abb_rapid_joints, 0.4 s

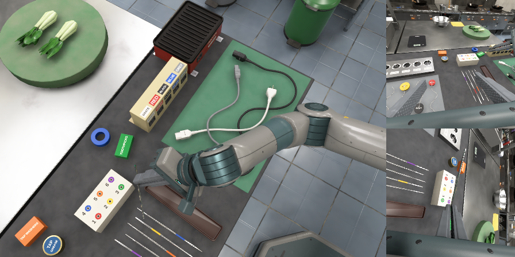R joints 56 12 -53 100 -150 83 -34, 739 49 184, 62 33 -71, 76 -3 65, 4. L joints 4 52 24 143 -115 85 32, 514 382 279, 77 -26 -59, -17 -96 21, 128. Torso joints 750. Camera 541 146 974, 19 -34 -92, -85 -53 2
T_ROB_R: MoveAbsJ [56.1,12.5,-53.2,99.7,-149.6,82.6,-33.7], vmax, fine, tool0;
T_ROB_R: g_MoveTo 3.9;
T_ROB_L: MoveAbsJ [4.5,52.1,23.8,142.7,-115.4,85.1,31.7], vmax, fine, tool0;
T_ROB_L: g_MoveTo 128.0;
Set_torso [749.5];

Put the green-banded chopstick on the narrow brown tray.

T_ROB_R: MoveAbsJ [62.4,16.0,-69.7,107.4,-151.4,90.2,-55.0], vmax, fine, tool0;
T_ROB_R: g_MoveTo 0.3;
T_ROB_L: MoveAbsJ [4.6,52.2,23.7,142.6,-115.3,85.2,31.8], vmax, fine, tool0;
Set_torso [748.5];
